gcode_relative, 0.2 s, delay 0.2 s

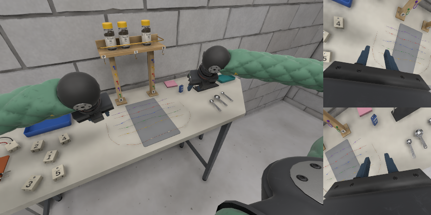R 574 -461 152, 52 -14 -84, -31 -95 -3, 42. L 586 -32 150, 53 -9 -84, 2 -99 11, 42. Camera 135 -45 505, 68 -37 -63, -48 -88 0

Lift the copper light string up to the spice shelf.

T1 G91 G1 X-5.6 Y5.4 Z-30.5 A0.7 B3.3 C-4.9 S41.8
T2 G91 G1 X-1.6 Y-1.6 Z-28.2 A1.8 B3.1 C7.2 S41.8
